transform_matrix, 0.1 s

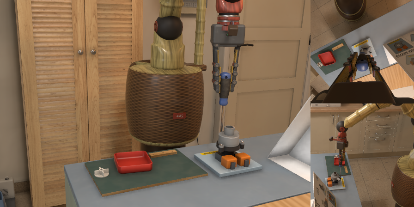R 633 -42 240, 1 0 -100, 32 95 1, 30. Base. Camera 1520 -568 445, -91 32 -26, 32 95 2
matrix: -0.948 0.317 0.014 0.633 0.317 0.948 0.002 -0.042 -0.012 0.007 -1.000 0.240; gripper: 0.030
base: 0.000 0.000 0.000

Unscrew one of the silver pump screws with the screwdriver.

matrix: -0.946 0.324 0.010 0.633 0.324 0.946 0.001 -0.042 -0.009 0.004 -1.000 0.242; gripper: 0.021
